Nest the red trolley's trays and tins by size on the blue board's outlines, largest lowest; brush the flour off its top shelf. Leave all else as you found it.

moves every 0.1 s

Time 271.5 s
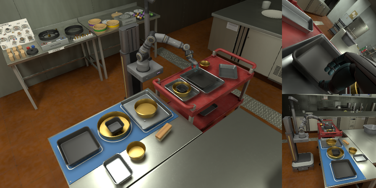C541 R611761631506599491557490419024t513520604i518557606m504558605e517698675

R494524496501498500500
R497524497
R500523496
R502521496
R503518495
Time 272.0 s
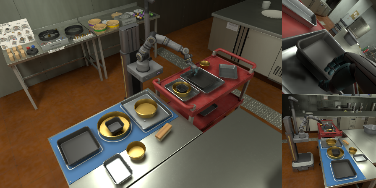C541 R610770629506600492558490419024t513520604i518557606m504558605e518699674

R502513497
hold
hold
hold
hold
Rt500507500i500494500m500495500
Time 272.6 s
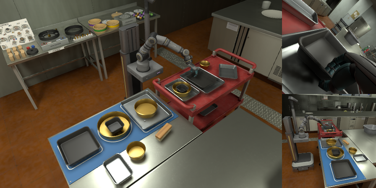C541 R610773629506600492559490420024t513520604i518557606m504558605e520700673

Rt501516499i500482494m500483493
Ri500482493m500483491
Ri499483493m501483491
Rt501509498i499487492m501488490
Rt501513496i498484489m501486488
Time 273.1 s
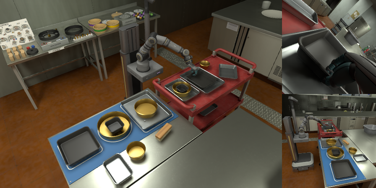C541 R610773629506600492559490420000t513530605i517541601m505541598e520700673

Rt502519494i499484489m500487488
Rt502526490
R499500499500500500500t503531487
hold
Rt503532486
hold
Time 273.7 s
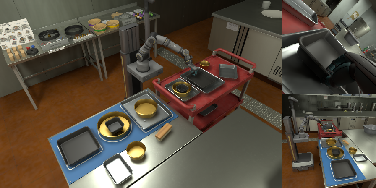C541 R610773629506599492559489420000t513529605i517538599m504539596e520700673

hold
R500491500498501498500
R499482500496501496500
R499470500493500494500
R498460501491500493500
R498450501490500493500
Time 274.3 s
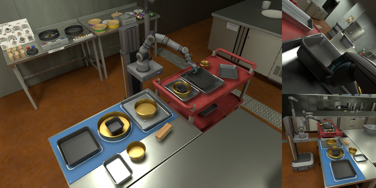C541 R610765629512598485558481421000t513528606i517539600m504539596e517698677

R498441501491500493500
R499434500492500494500
R499430500493500495500
R499431500494500496500
R499435501495500496500
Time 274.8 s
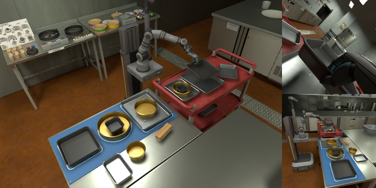C541 R610741629517595476556470423000t513529606i517539600m504539596e511694683

R498445500496500496500
R498457500
R499472499498500498500
hold
hold
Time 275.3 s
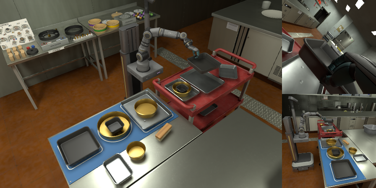C541 R610728629520594473555467424000t513529606i517539600m504539596e509693685

hold
hold
R499499500499500499500
B500497500
B499491500
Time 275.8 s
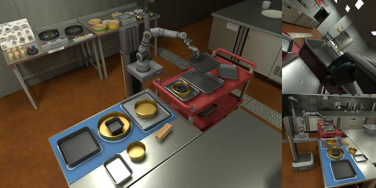C541 R610728629520594473555466424000t513529606i517539600m504539596e509693685

B498483500
B497476500
B496469500
B495462500
B495456500
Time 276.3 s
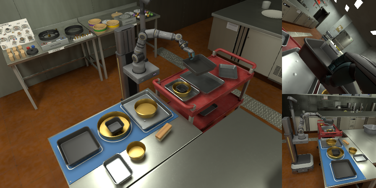C541 R597728622520594473555466424000t514529606i517540600m504539596e498693679

B495450500
B494445500
B493439500
B492435500
B492431500
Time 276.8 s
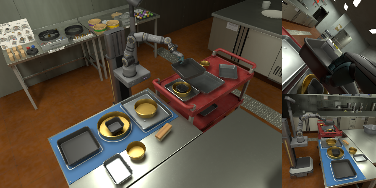C541 R572728607521594473555466424000t514529606i517540600m504539596e474693665

B491428500
B491425500
B491423500
B491421500
B491420500
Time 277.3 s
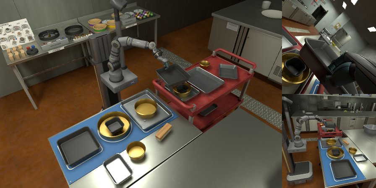C541 R543728590520594473555466424000t514529606i517540600m504539596e442693646

B491420500
B491421500
B491422499
B491424499
B491427500
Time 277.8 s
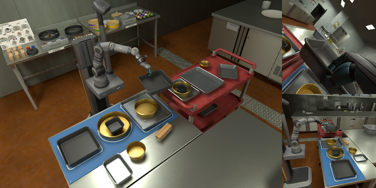C541 R505728569521594473555466424000t514529606i517540600m504539596e407693626

B491430500
B492434500
B493438500
R500499499499500500500 B494443500
B494448500
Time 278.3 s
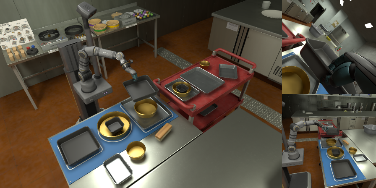C541 R478728553520594473555466424000t514529606i517540600m504539596e379693611

B494454500
B495460500
B496467500
B497474500
B498481500
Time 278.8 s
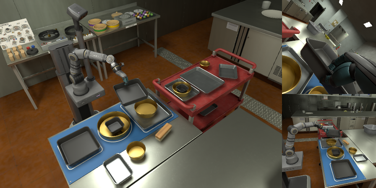C541 R463728545520594473555466424000t514529606i517540600m504539596e363693601

B499488500
hold
hold
hold
hold
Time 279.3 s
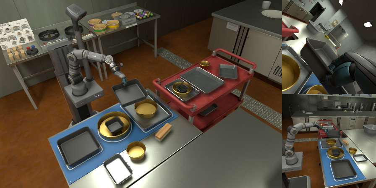C541 R461728544520594473555466424000t514529606i517540600m504539596e360693599

hold
R491502493
R482506485499499500500
R468512474
R457516465500498500500
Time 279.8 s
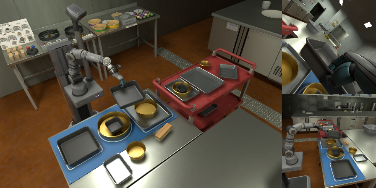C541 R456730539520594473556466424000t514529606i517540600m504539596e358692601

R448520459500498500500
R445521456500497500500
R443522454500497501500
R443522454
R443521453500498500500
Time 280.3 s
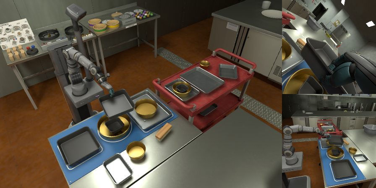C541 R435739524520595475559468426000t514529606i517540600m504539596e351691605

R443521453499498500500
R442521453499497500500
R442522453499497501500
R442522454
R443522454499497501500
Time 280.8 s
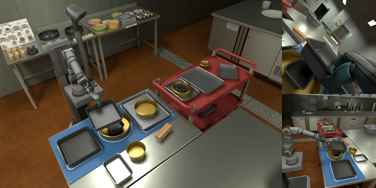C541 R416746510520595476562469428000t514529606i517540600m504539596e349691603

R444521454
R444521454499497500500
R444521454499497500500
R444521454499497500500
R444522454499497500500
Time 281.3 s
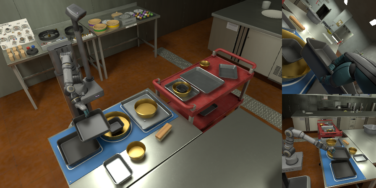C541 R392756492520595477565469430000t514529606i517540600m504539596e348693592

R444522454499497500500
R443522455499497500500
R445522456499497501500
R453521463
R464519472
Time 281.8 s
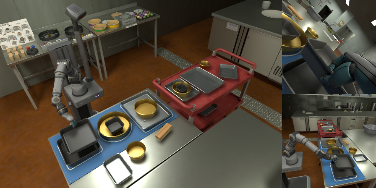C541 R372764476520595478568470433000t514529606i517540600m504539596e345699577

R478514483
hold
hold
hold
hold
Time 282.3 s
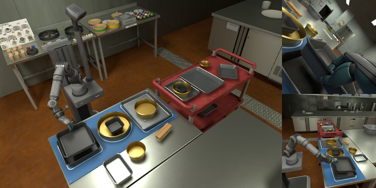C541 R368767474520595477568470433000t514529606i517540600m504539596e343702573

hold
hold
R500498500500499499500
hold
hold
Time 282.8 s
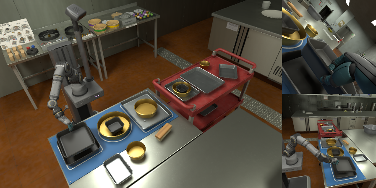C541 R368767474520595478568470433000t514529606i517540600m504539596e343702572

R500499500
hold
R501499500
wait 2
R500507500499499500500
R500516499498498501500
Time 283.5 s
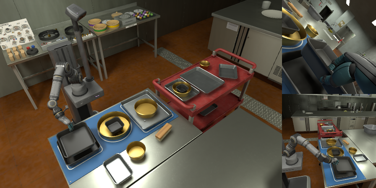C541 R368768474520595478568470433000t514529606i517540600m504539596e343703572

R500524499
R500529499e493508490
R500530500
R500530500500500500500
R501526500504499504500
